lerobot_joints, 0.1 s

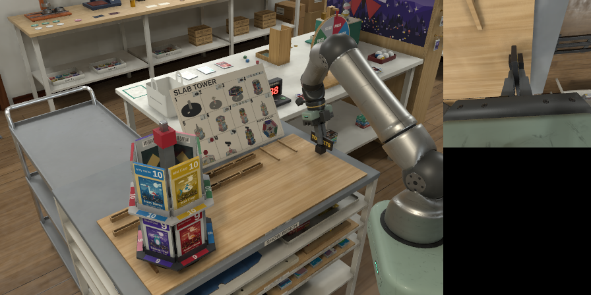R joints 44 52 -30 86 17 66 -34, 245 -478 931, -24 24 -94, -70 -72 0, 7. Torso joints 586. Base. Camera 389 890 1741, 14 -84 -53, -99 -15 -2
{"j1.pos": 44.4, "j2.pos": 51.8, "j3.pos": -30.3, "j4.pos": 86.5, "j5.pos": 17.0, "j6.pos": 66.3, "j7.pos": -33.8, "grip.pos": 6, "t1.pos": 586.1, "forward.pos": 0.0, "left.pos": 0.0, "turn_left.pos": 0.0}

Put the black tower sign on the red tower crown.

{"j1.pos": 42.2, "j2.pos": 48.5, "j3.pos": -32.8, "j4.pos": 86.9, "j5.pos": 17.2, "j6.pos": 69.8, "j7.pos": -33.1, "grip.pos": 0, "t1.pos": 587.3, "forward.pos": 0.0, "left.pos": 0.0, "turn_left.pos": 0.0}
